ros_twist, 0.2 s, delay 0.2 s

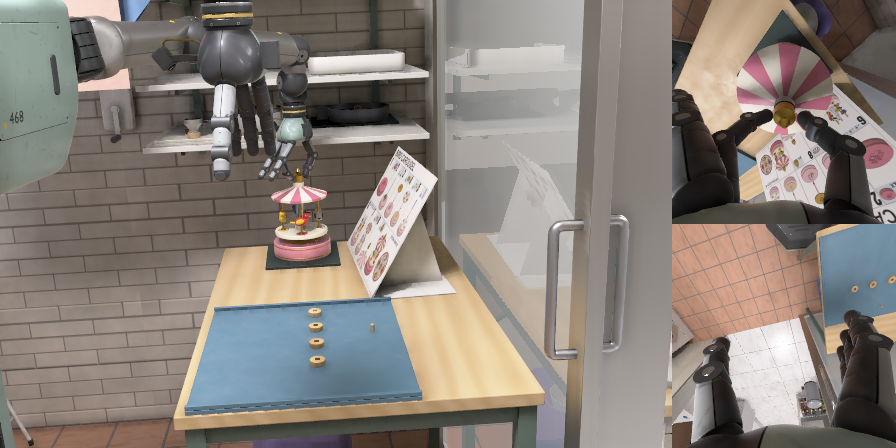R 475 -152 443, 0 0 -100, 0 100 0, 126, tips 0 -75 145, 23 74 147, 0 74 147, -23 74 147. L 370 789 223, 0 -1 -100, 66 75 0, 28, tips 0 25 144, 23 -100 132, 0 -21 145, -23 -102 130. Base. Camera 703 -994 591, -13 95 -27, 99 12 -4

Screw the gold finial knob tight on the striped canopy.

right_twist: {linear: {x: 0.000, y: 0.000, z: 0.000}, angular: {x: 0.00, y: 0.00, z: 0.00}}
right_gripper: {position: 0.126}
right_thumb: {thumb_x: 0.000, thumb_y: 0.000, thumb_z: 0.000}
right_index: {index_x: 0.000, index_y: 0.000, index_z: 0.000}
right_middle: {middle_x: 0.000, middle_y: 0.000, middle_z: 0.000}
right_ring: {ring_x: 0.000, ring_y: 0.000, ring_z: 0.000}
left_twist: {linear: {x: 0.002, y: -0.002, z: 0.003}, angular: {x: 0.00, y: -0.01, z: 2.10}}
left_gripper: {position: 0.031}
left_thumb: {thumb_x: 0.000, thumb_y: 0.000, thumb_z: 0.000}
left_index: {index_x: 0.000, index_y: 0.000, index_z: 0.000}
left_middle: {middle_x: 0.000, middle_y: 0.000, middle_z: 0.000}
left_ring: {ring_x: 0.000, ring_y: 0.005, ring_z: 0.008}
cmd_vel: {linear: {x: 0.000, y: 0.000}, angular: {z: 0.00}}
